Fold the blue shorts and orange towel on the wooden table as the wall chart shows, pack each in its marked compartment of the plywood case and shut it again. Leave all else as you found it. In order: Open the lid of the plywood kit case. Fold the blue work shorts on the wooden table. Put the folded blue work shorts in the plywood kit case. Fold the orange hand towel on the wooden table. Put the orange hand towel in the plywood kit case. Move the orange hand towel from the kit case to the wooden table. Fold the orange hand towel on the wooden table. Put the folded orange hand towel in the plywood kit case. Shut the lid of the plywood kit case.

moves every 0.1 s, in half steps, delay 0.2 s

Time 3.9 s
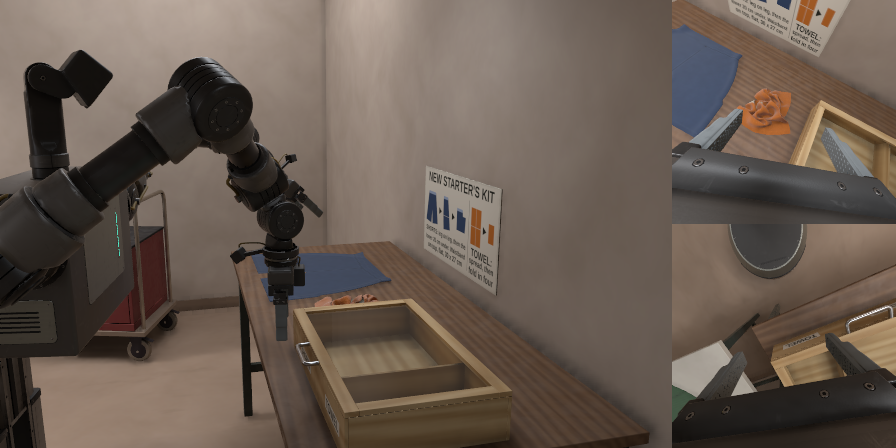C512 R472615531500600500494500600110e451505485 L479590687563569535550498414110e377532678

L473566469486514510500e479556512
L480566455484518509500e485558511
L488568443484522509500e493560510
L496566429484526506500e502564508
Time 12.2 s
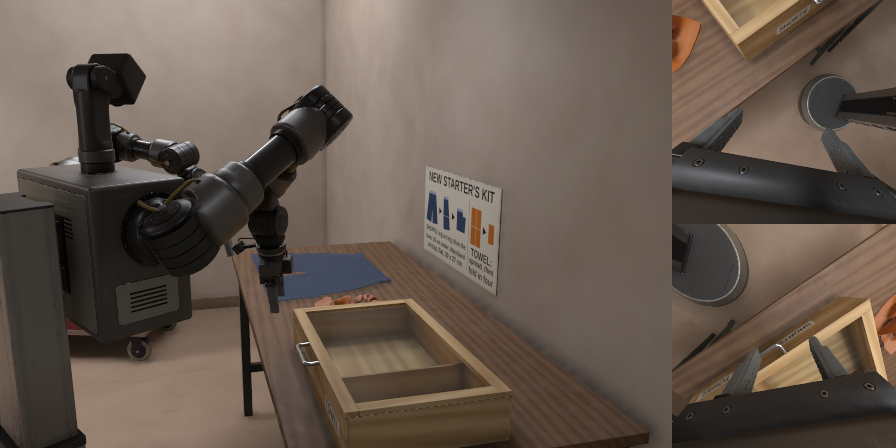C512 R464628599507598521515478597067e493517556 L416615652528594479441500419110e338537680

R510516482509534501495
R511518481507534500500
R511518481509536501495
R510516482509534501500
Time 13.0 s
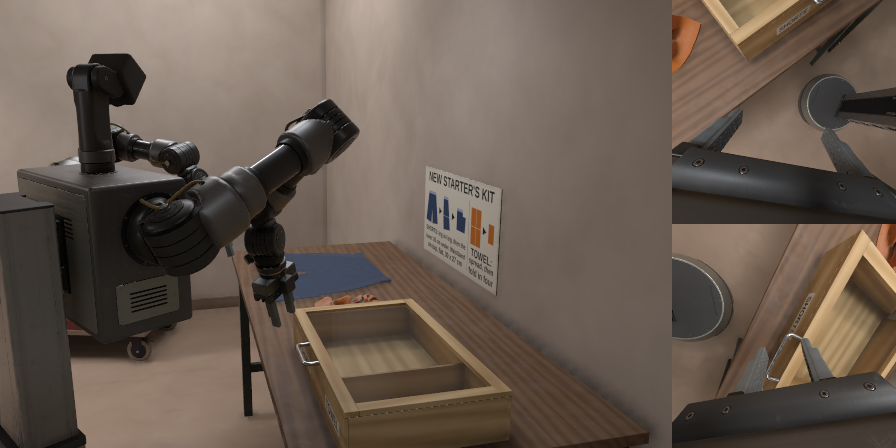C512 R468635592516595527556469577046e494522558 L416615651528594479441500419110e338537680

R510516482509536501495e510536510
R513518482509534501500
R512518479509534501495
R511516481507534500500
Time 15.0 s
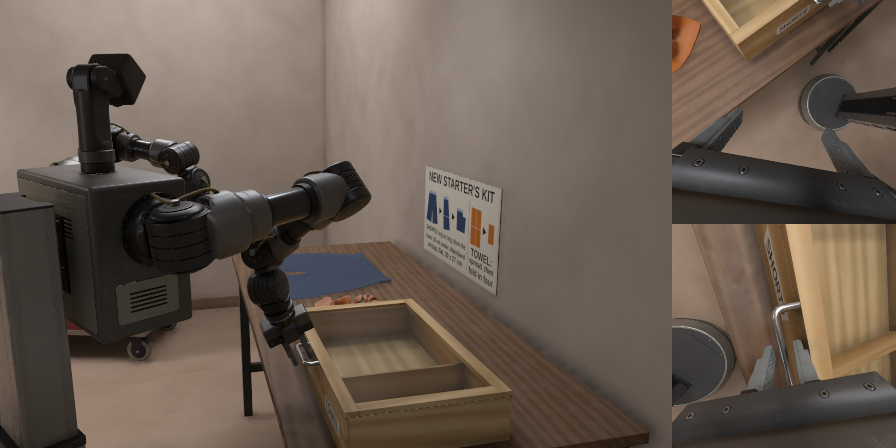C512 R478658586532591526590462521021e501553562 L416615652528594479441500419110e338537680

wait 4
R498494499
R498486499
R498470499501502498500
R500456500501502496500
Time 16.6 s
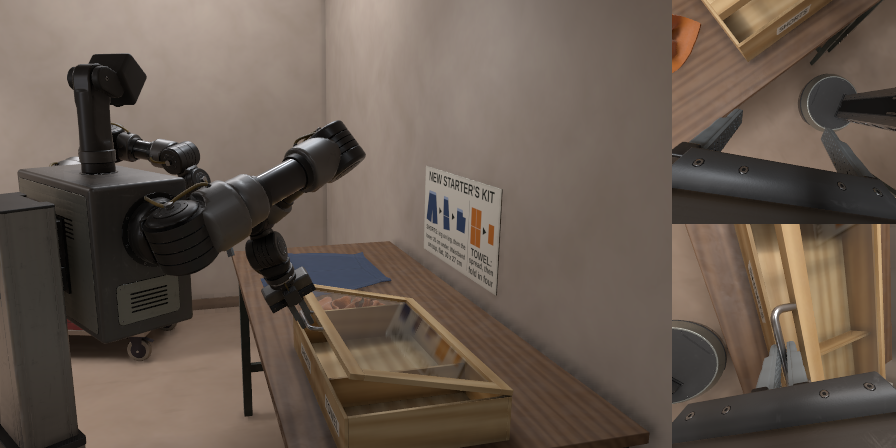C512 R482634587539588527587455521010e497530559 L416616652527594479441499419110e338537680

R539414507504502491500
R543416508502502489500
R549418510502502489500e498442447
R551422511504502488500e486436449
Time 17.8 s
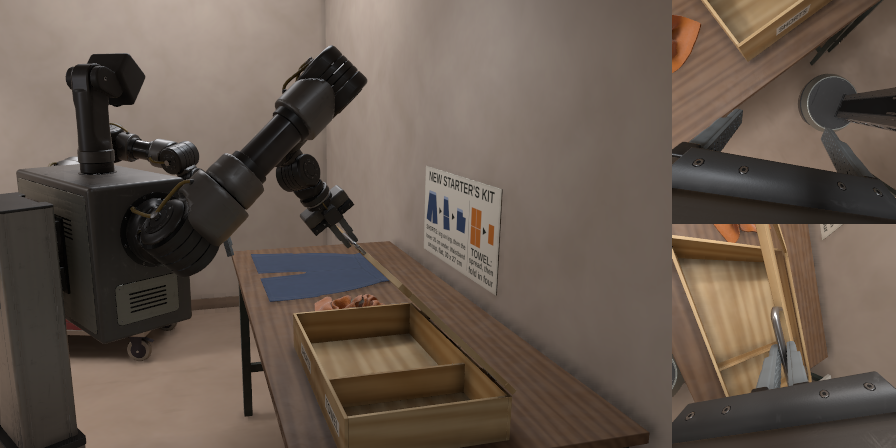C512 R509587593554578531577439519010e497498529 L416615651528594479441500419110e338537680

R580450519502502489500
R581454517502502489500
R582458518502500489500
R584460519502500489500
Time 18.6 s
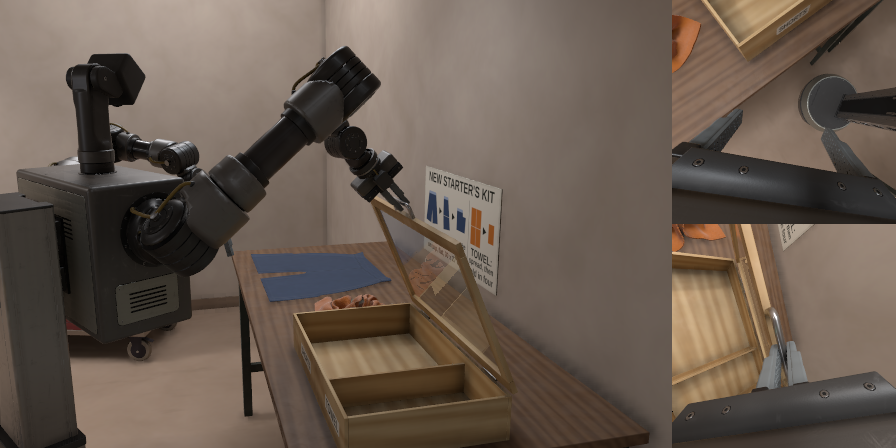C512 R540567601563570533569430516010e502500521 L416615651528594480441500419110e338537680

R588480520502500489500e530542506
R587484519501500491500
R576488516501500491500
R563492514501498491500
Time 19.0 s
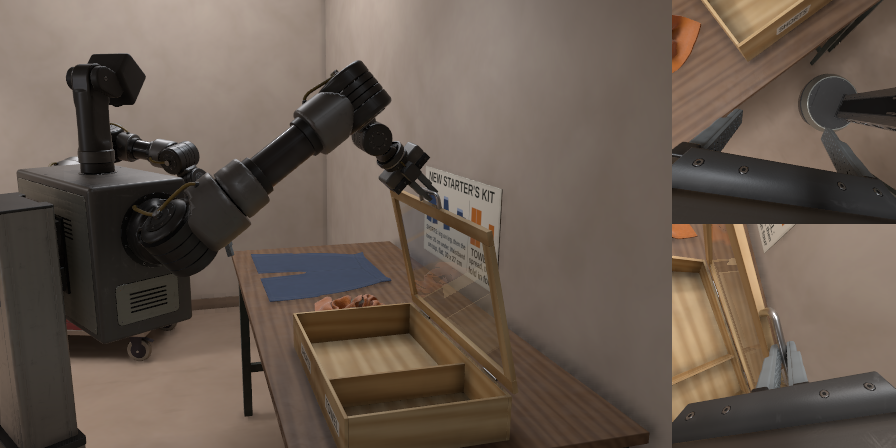C512 R560562605568564534564424515010e508508522 L416615651528594480441500419110e338537680

R544496511502498494500
R529498508501498496500
R515498503
hold
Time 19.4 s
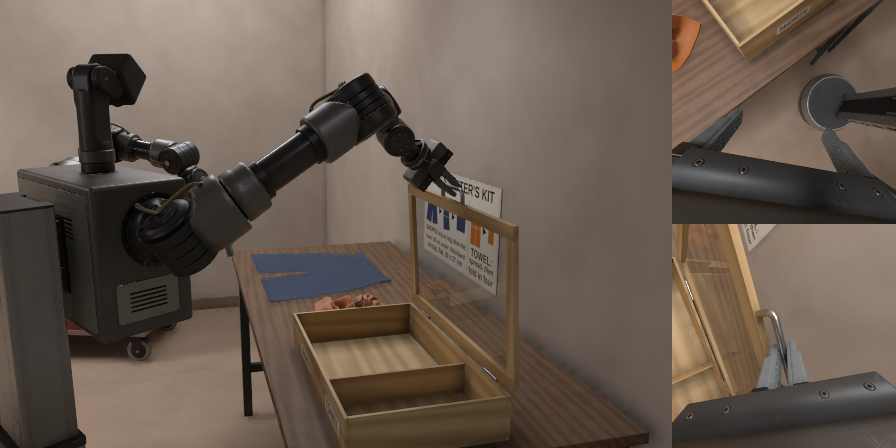C512 R571561608571561535561422514010e509511524 L416615652528594479441500419110e338537680

hold
hold
R523500506501500496507
R548500511502500494500e513530516
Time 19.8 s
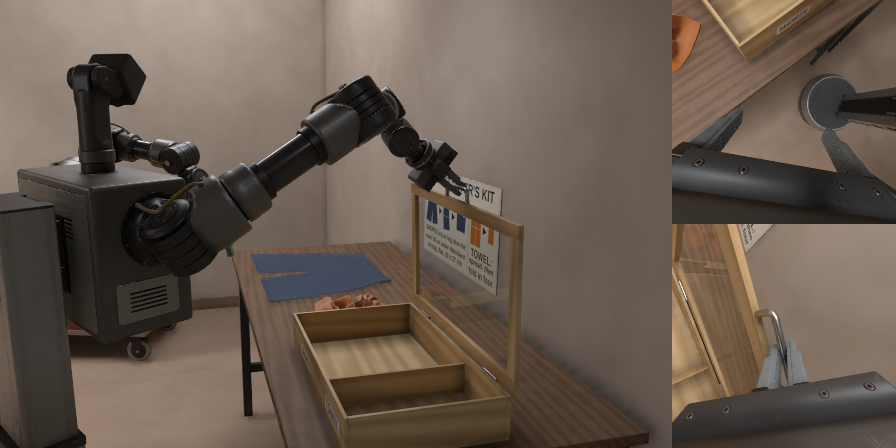C512 R573561608571561535560421514010e510511525 L416616652528594479441500419110e338537680

R554500513e515534517
R542502510501500496500e509524511
R521502505e503510507
hold
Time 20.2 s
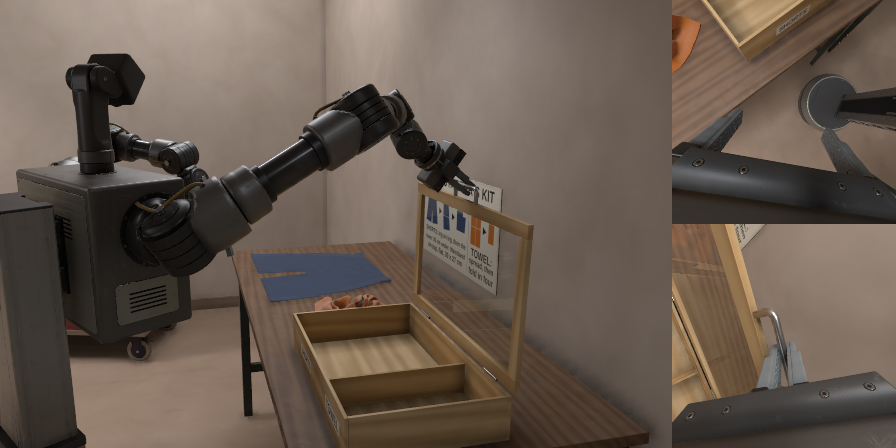C512 R580561610573559535558420513010e511516527 L416615651528594480441500419110e338537680

hold
hold
hold
R513502502
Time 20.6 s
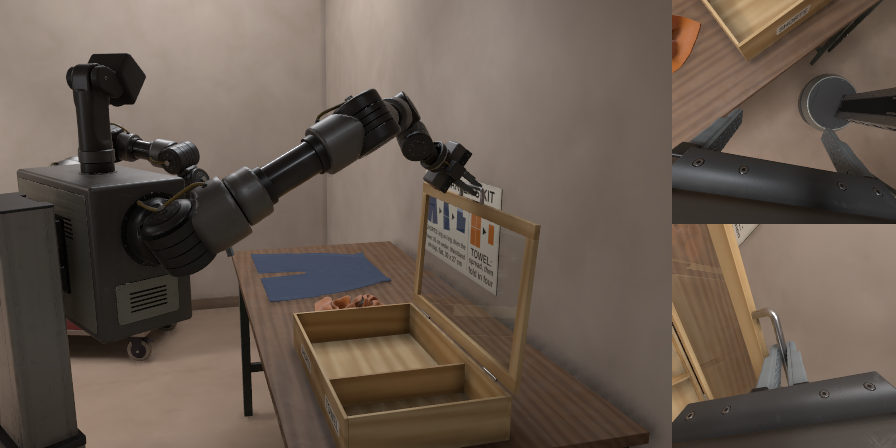C512 R583561611574557535557419513010e512517528 L416615651528594480441500419110e338537680

R525504505499498497500
R532504507
R527504507501500496500
R517502504
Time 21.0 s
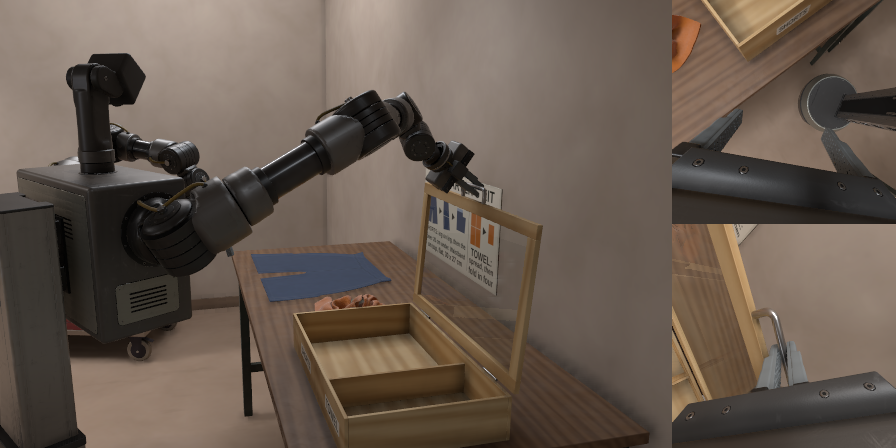C512 R585561611574557536557419513010e512518529 L416615651528594480441500419110e338537680

hold
hold
hold
R511502502
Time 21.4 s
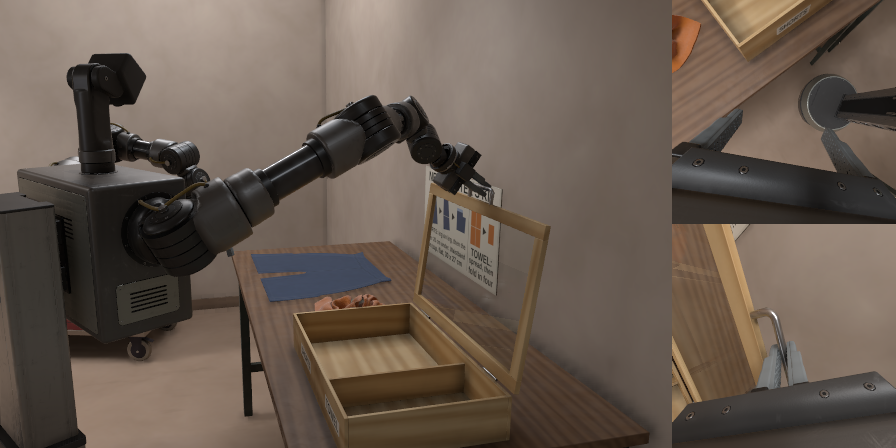C512 R589561612575556536555418512010e512520531 L416615651528594480441500419110e338537680

R523504506499498497500e508522510
R529506508
R525504505
R515504503499500497500
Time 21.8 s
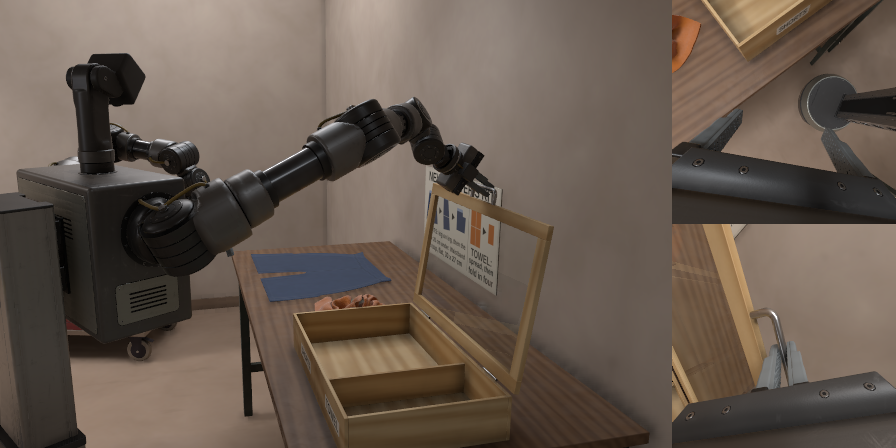C512 R592562613575555536554417513010e512521532 L416615651528594480441500419110e338537680

R504500501
hold
hold
hold
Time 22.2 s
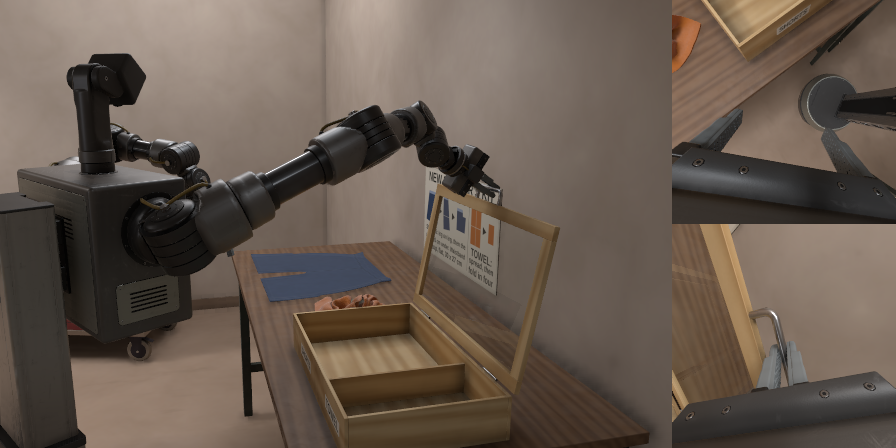C512 R594562614576554536553416512010e513524534 L416615652528594479441500419110e338537680

R509502501
R517504504
R523506506499500497500
R523506506
R515504503499498497500
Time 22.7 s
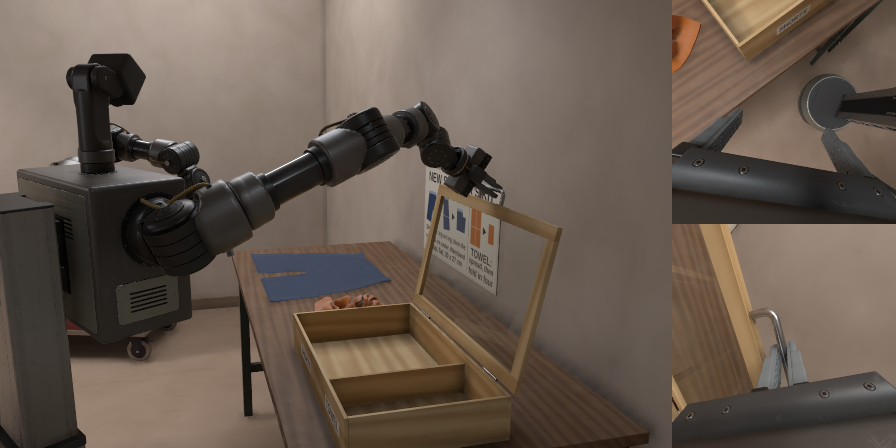C512 R597563614576554536553416512010e513525535 L416615651528594480441500419110e338537680

hold
hold
hold
R508502503500500500500
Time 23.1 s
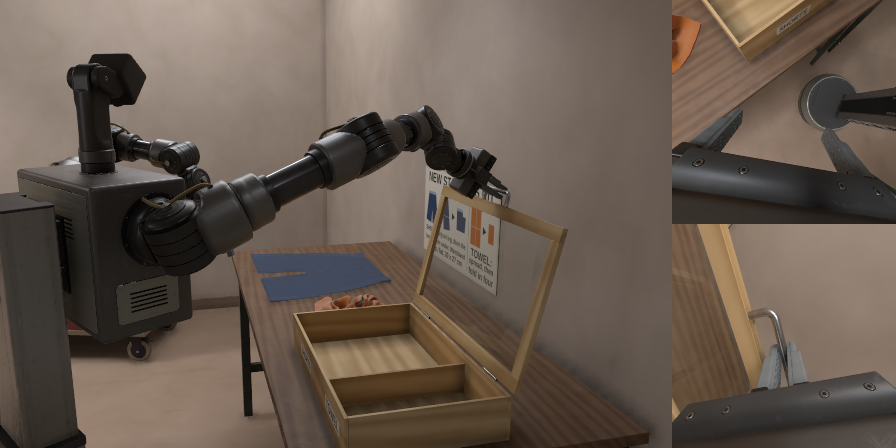C512 R599564615577553536552415512010e512527538 L416615651528594479441500419110e338537680

R517504504
R523508506
R523508506
R517506504
hold
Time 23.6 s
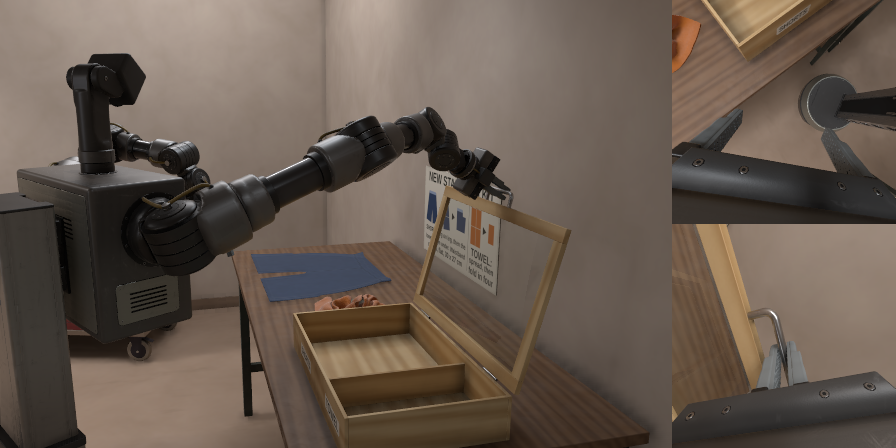C512 R602564615577553536552416512010e512530541 L416615651528594480441500419110e338537680

hold
hold
hold
R494500498500500500490
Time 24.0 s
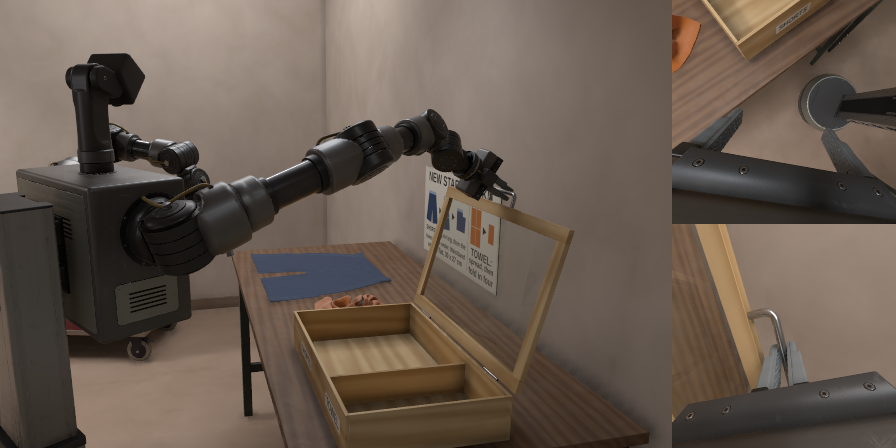C512 R603565616577552536552415512010e511531543 L416615651528594480441500419110e338537680

R485498497500500500516
R488498496
hold
hold
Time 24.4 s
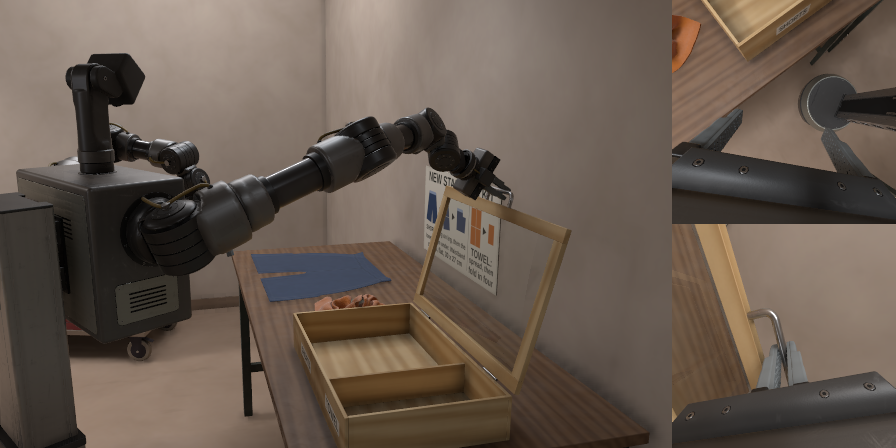C512 R601564615577552536552415512018e512529540 L416615651528594480441500419110e338537680

hold
hold
R495496497
R484488491
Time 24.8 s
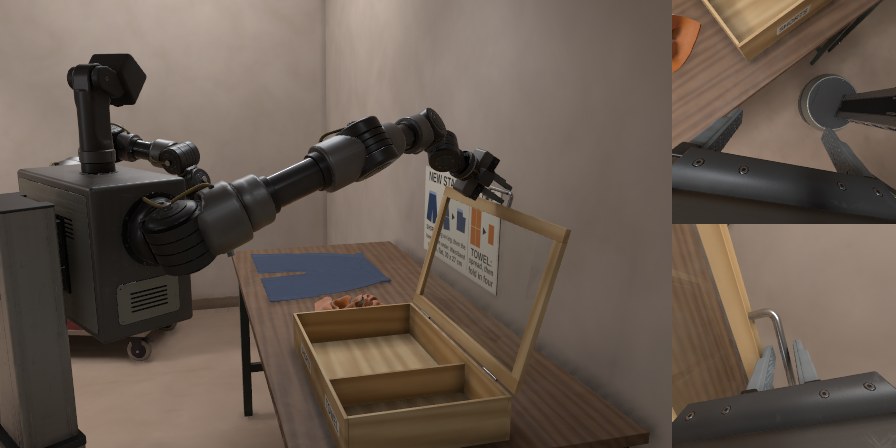C512 R601565615577553536552415512026e512529540 L416616652528594479441499419110e338537680

R467478484500500500506
R449468475
R437464464500500500508
R436474458505510503500
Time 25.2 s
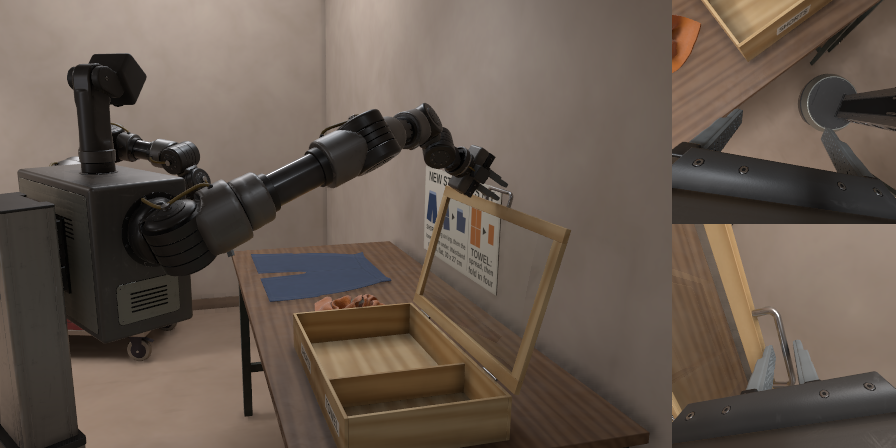C512 R596561613577552536552415512032e513523533 L416616652527594479441499419110e338537680

R447490456510522507500
R459508457514530512500
R466520457515532513504
R467526456515534513500
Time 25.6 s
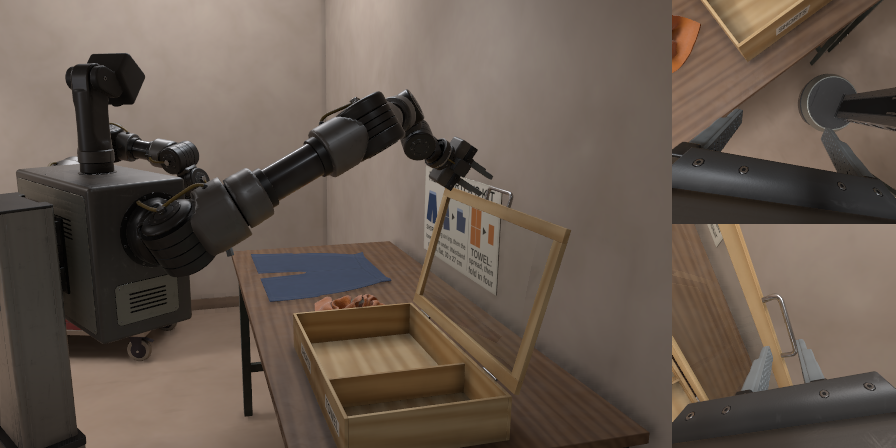C512 R585558604579553530556417501034e514518524 L416615651528594479441500419110e338537680

R468528451515536513500
R468526451515536513500e495494504
R468526451516536511504e489484505
R466526454516536511500e487480505
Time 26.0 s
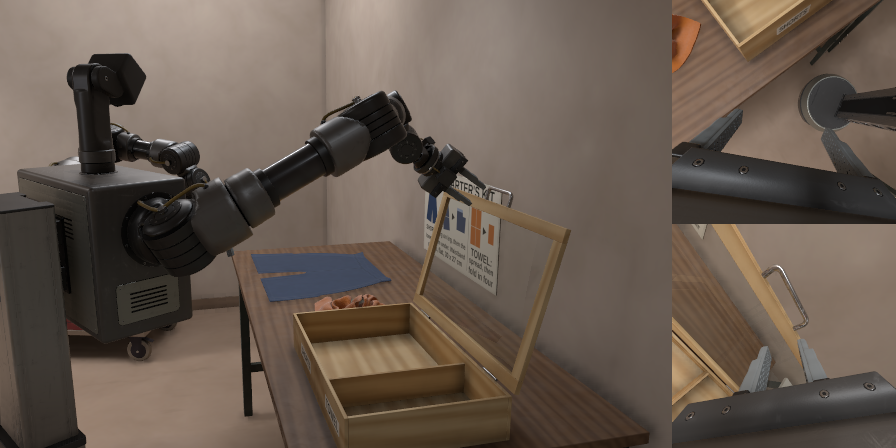C512 R579562596580557519560422481038e514518523 L416615651528594479441500419110e338537680

R466528454515536513500e488484506
R466528454515536513500e487482505
R467528453515536513503e487482505
R467526453515536513500e487482501
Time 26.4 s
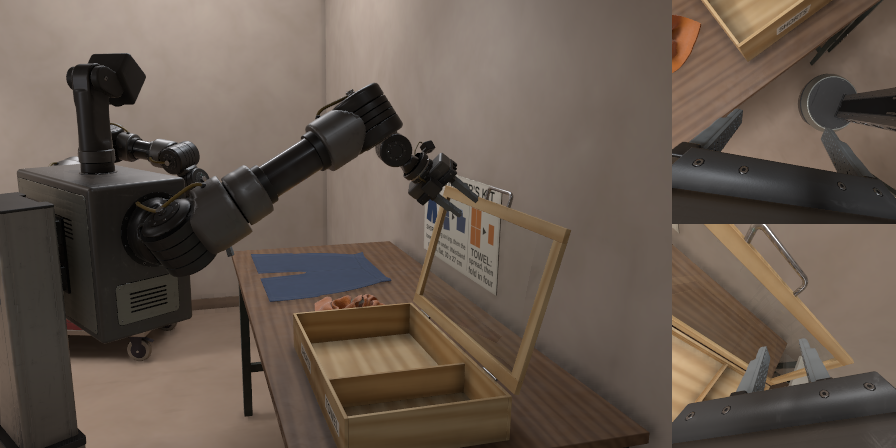C512 R572568586578562506558432455042e511513524 L416615652528594479441500419110e338537680

R466526454515536513500e487480498
R465526456515534513500e487478498
R464528453516534511504e487478494
R466528454516536511500e491482492
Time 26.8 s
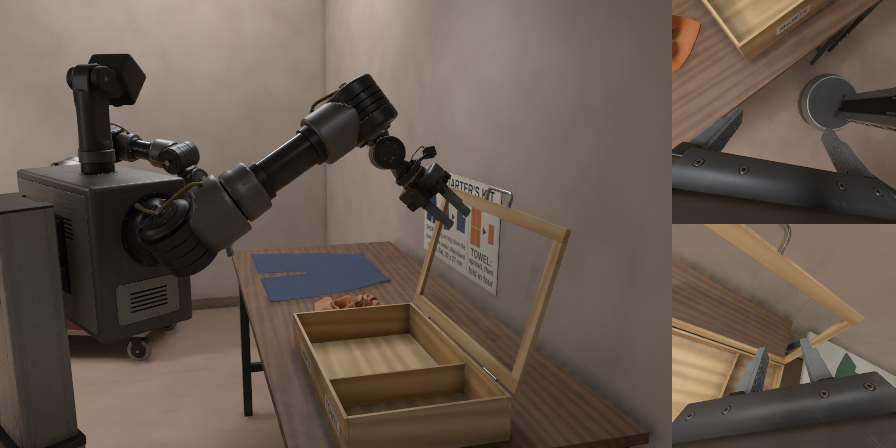C512 R566573578573568496551441437045e510511524 L416615651528594479441500419110e338537680

R467528456515536513500e494488491
R471530458515534513500e495490489
R475536459515534513503e496492488
R481538460515534513500e499494487
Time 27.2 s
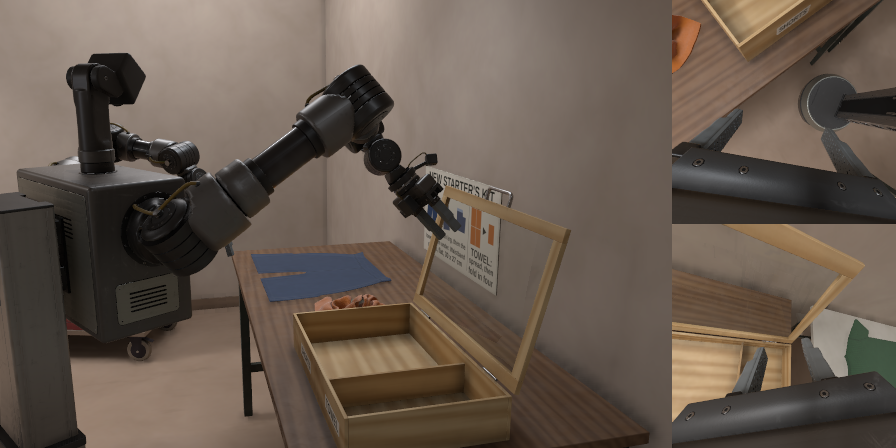C512 R559578569565575487538453420049e508507522 L416615651528594479441500419110e338537680

R485542463517534514500e504498488
R485544463518534513500e513506482
R486542464516534511504
R486542464515534513500
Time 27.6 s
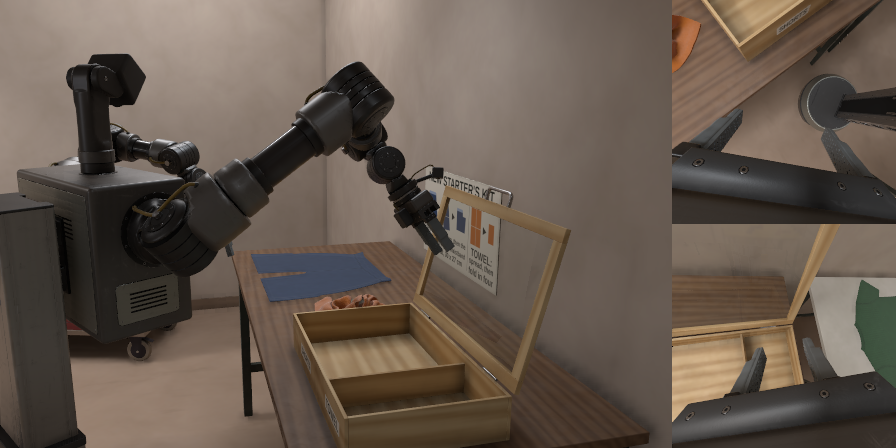C512 R555586561555582482521466408052e508506520 L416615652528594479441500419110e338537680

R486544464515534513500
R486544464516534511500
R488542465516534511504
R486542464516534511500
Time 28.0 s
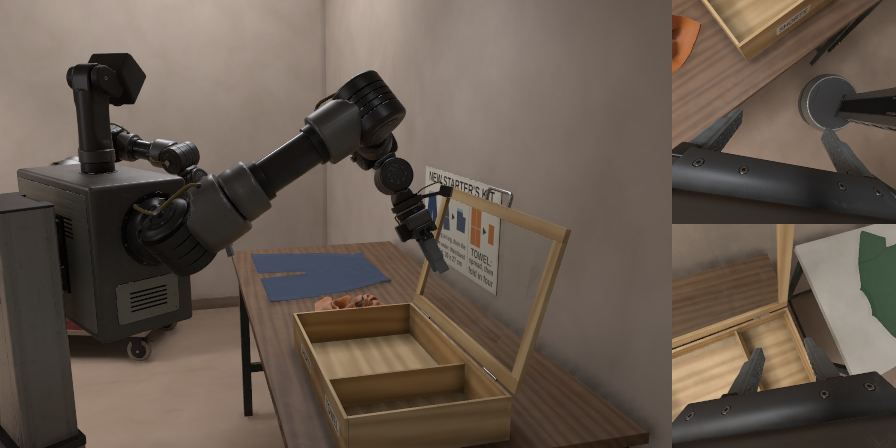C512 R553595554543588480501477403056e512510514 L416615652528594479441500419110e338537680

R485542465515534513500
R485542465515534513500
R487542466518534513503
R487542466518534513500
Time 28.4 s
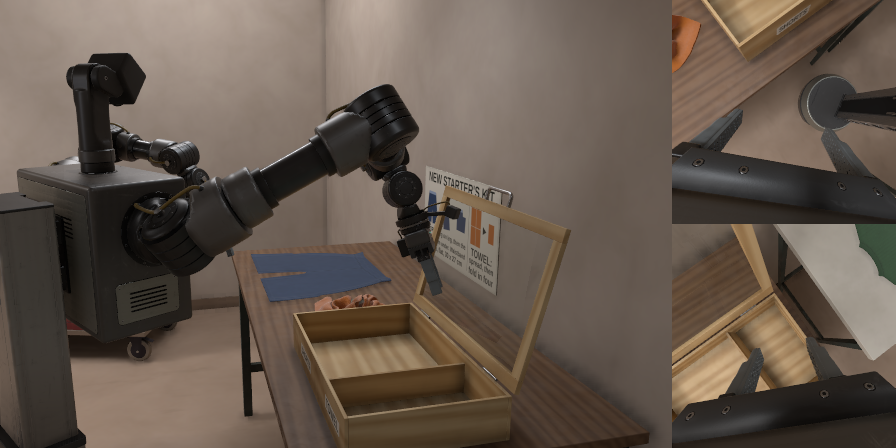C512 R550603547531593481479487403060e517515506 L416615651528594479441500419110e338537680

R487540466516534511500
R487542466516534511500
R487542469516534511503
R488532475512526511500e506524456
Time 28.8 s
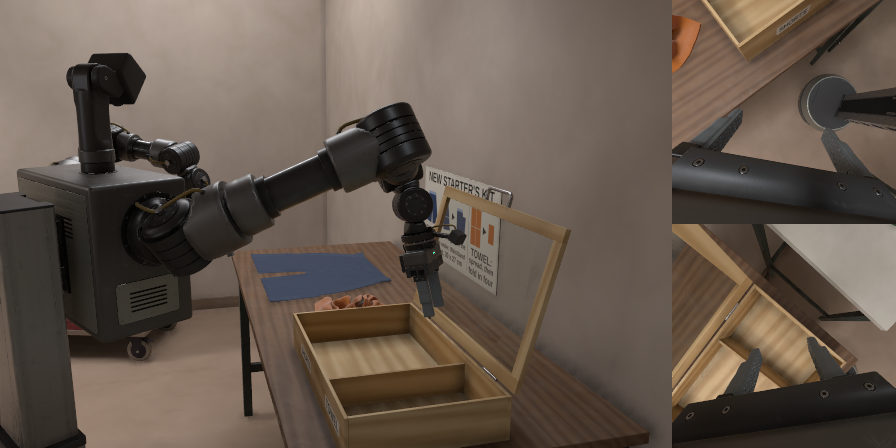C512 R547612540520597486457496410063e521522496 L416615651528594479441500419110e338537680

R491524482509520508500e503516468
R495512489505510503500
R498504496502504501500
hold
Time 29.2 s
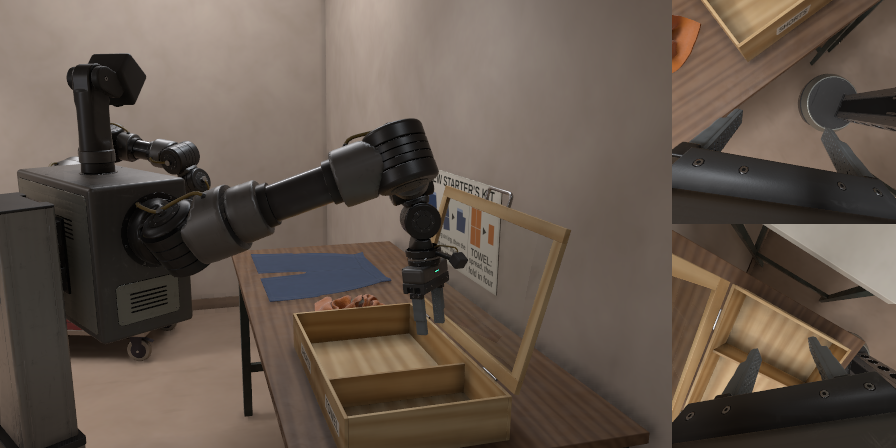C512 R545618535511599492442500419066e523527487 L416615651528594480441500419110e338537680

hold
B501500503
B503500510
B506500521
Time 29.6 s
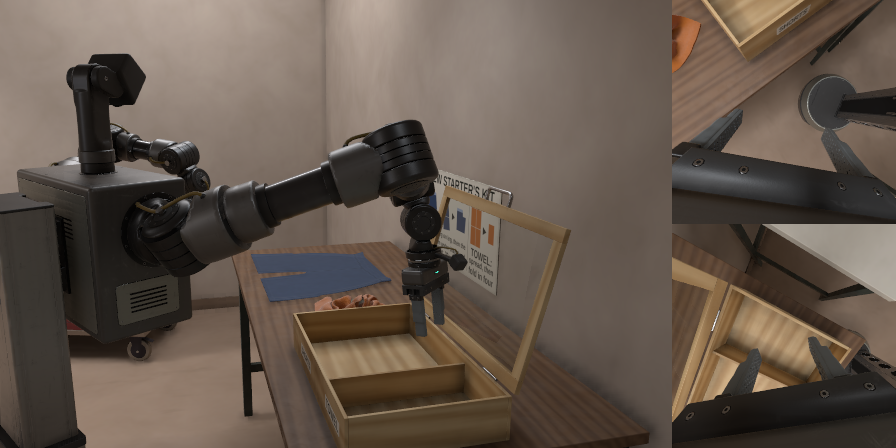C512 R545618535511599492441500419066e523528486 L416615652528594479441500419110e338537680

R499500504 B510500533
L497502505 B513501544
R500500507 B516501553
B519501559
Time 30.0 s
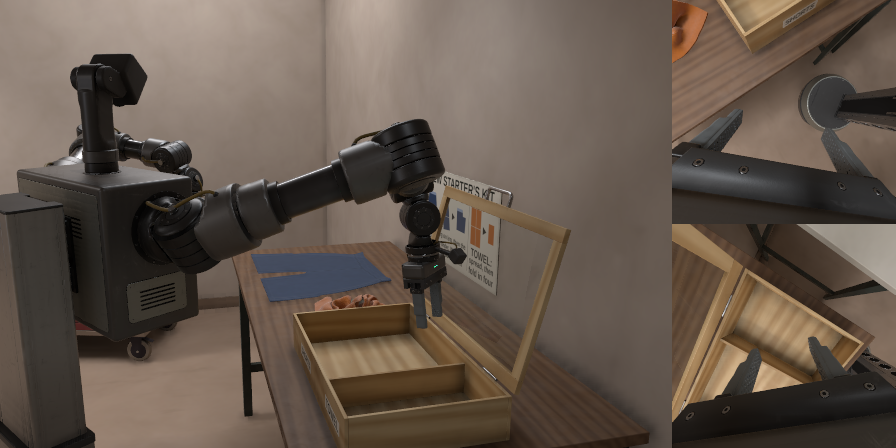C512 R547618549512599493447500415066e527528496 L409615656529594482447500415110e332537680

R499498502 B521501567
B522501573
R499500502 B523502577
L497500501 B524502580
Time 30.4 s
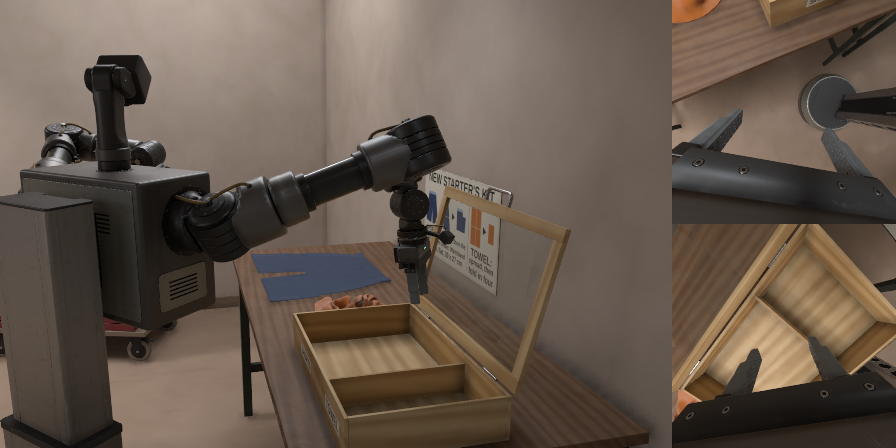C512 R546619587513599495464500407066e535528529 L391615666532594487464500407110e311537675

B525502581
B525502578
B524502576
B523502573
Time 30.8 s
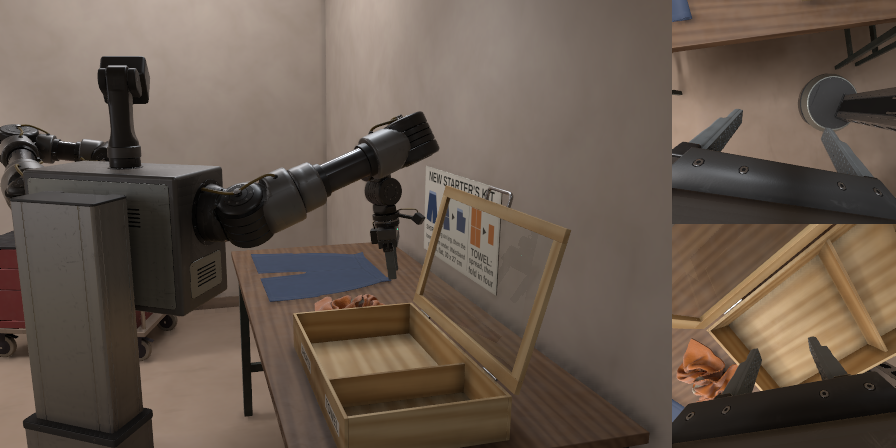C512 R534619634514599498487500401066e538528574 L364616674534594495487499401110e285537664

B521502568
B518501560
B516501552
B513501543
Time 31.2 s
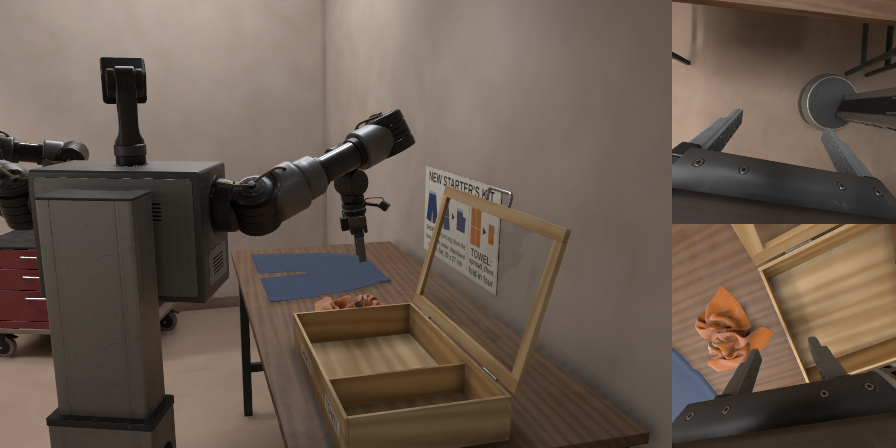C512 R514619672514599501509500400066e530528616 L340616675534594502508499400110e264537648

R502498497 B510501533
L503498499 B507501521
R503500495 B504500510
R505500496 L504500501 B503500503
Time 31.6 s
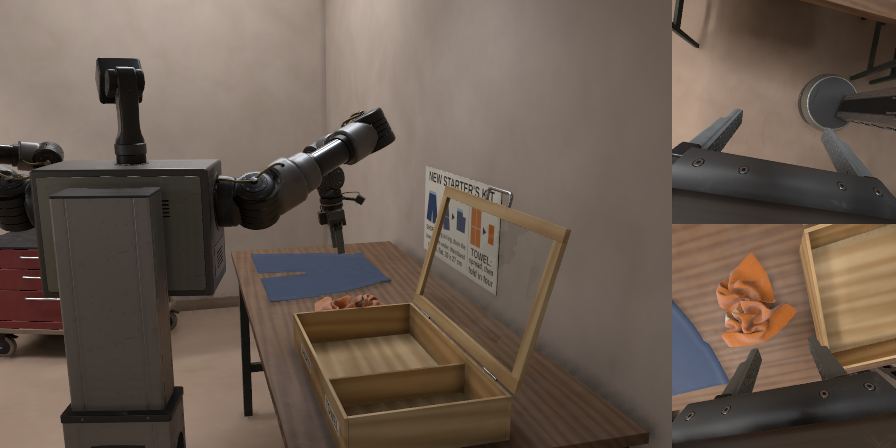C512 R500618691514599502520499402066e521528640 L326616674534594506520499402110e253537636

L504500498 B506500500
B512500500
B518500500
B524500500
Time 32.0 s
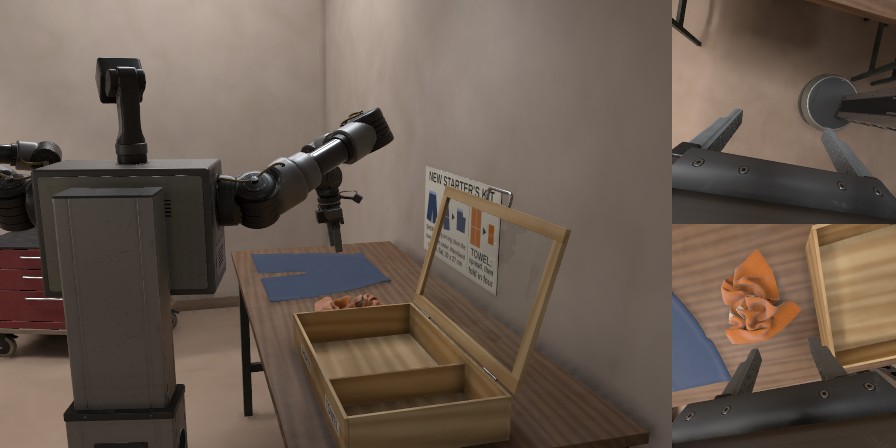C512 R499618693513599503521500402066e520528644 L326615675534594507521500402110e252537636

B530500499
L501500503 B536500499
B541500499
B546500500
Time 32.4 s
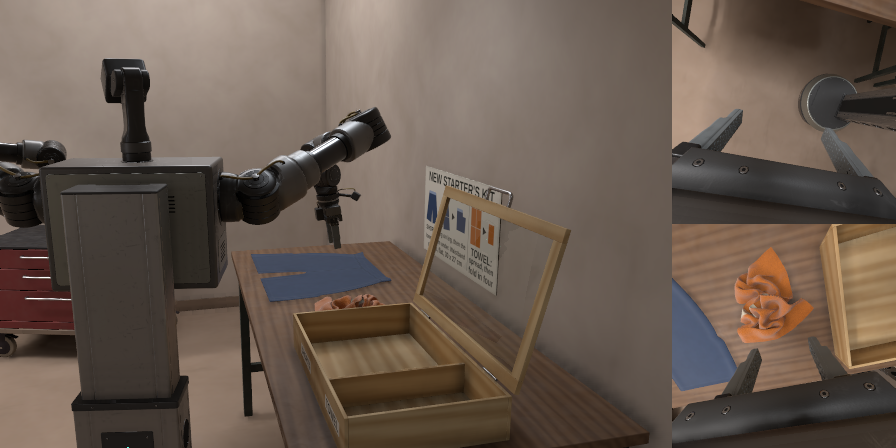C512 R498618705514599503522500402066e520528654 L325615686534594507521500402110e252537646

B550500500
B555500500
B559500500
B562500501
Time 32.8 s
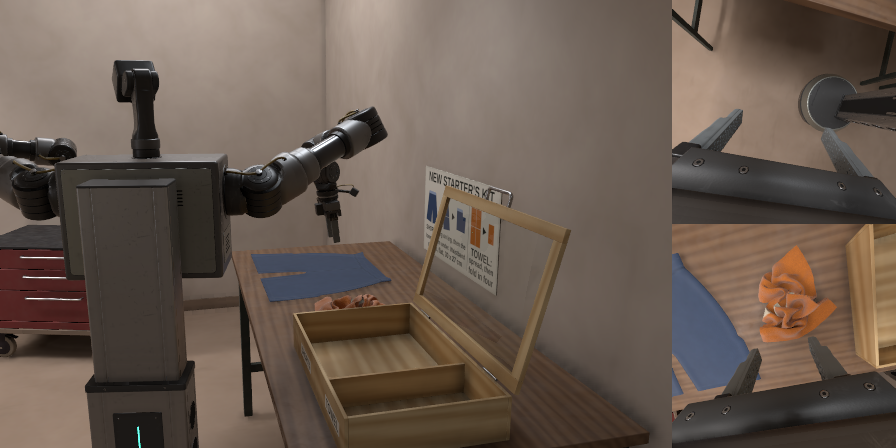C512 R497618725513599503522500402066e519528673 L324615706534594507521500402110e251537665

B565500501
B568500501
B571500501
B572500501
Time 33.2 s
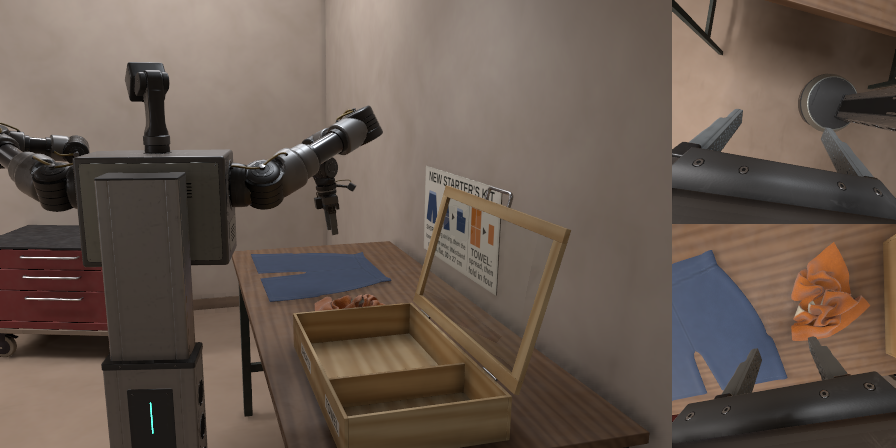C512 R496618753513599503522500402066e518528700 L323615733534594507521500402110e250537691

B573500501
B574500501
B575500501
B577500501
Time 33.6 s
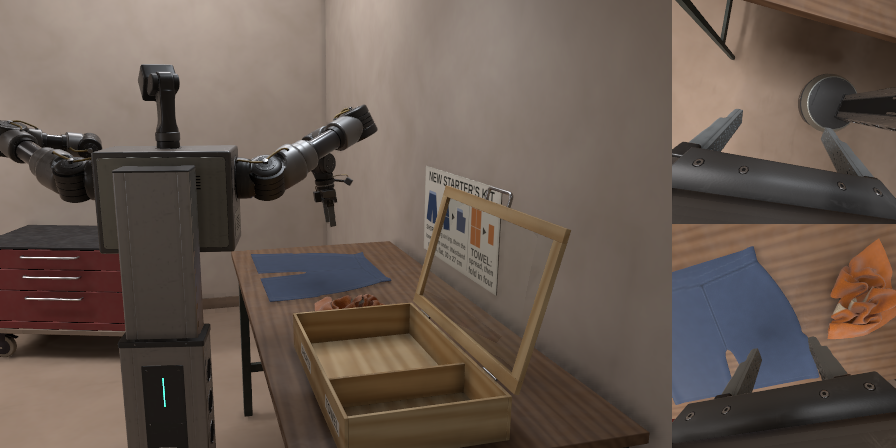C512 R494618784513599503522500402066e516528731 L321616765534594507522499402110e248537721

B574500501
B573500501
B573500501
B570500501
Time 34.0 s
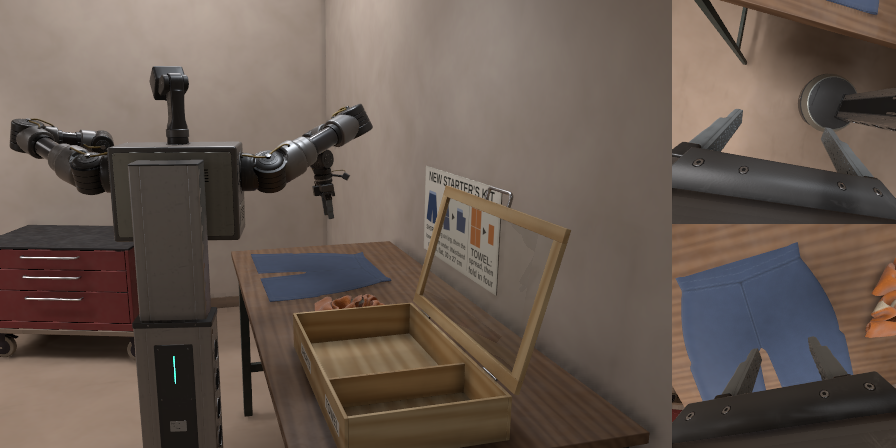C512 R492619821513599503522500403066e514528771 L319616800534594507522499402110e246537761

B568500501
B564500501
B561500501
B557500500
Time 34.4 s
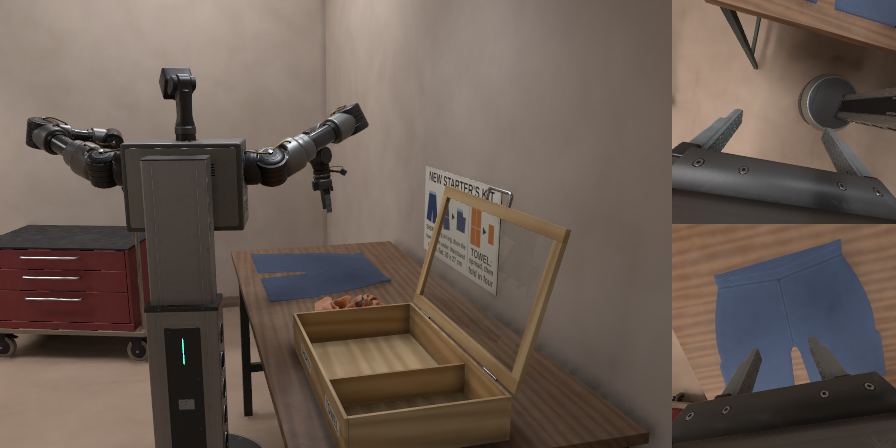C512 R490618847513599503522500403066e513528794 L318616826534594507522499402110e245537783

B553500500
B549500501
B545500501
B538500500
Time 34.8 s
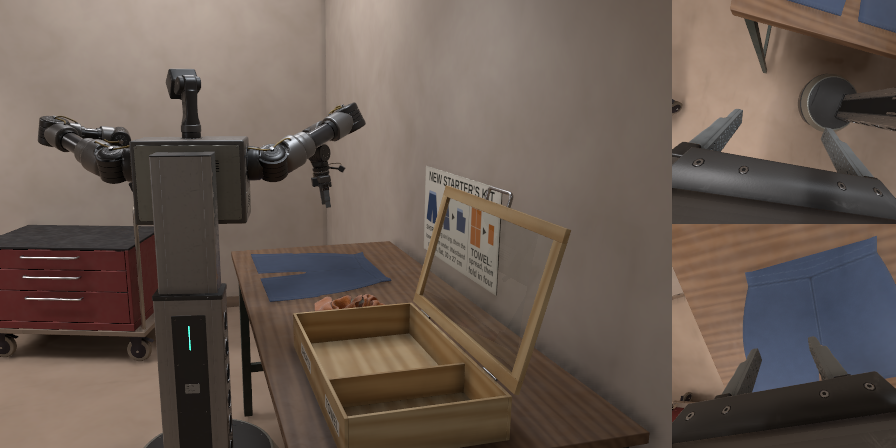C512 R489618871513599503523500403066e511528819 L316615850534594507522500403110e244537807

B534500500
B528500501
B522500501
B517500500
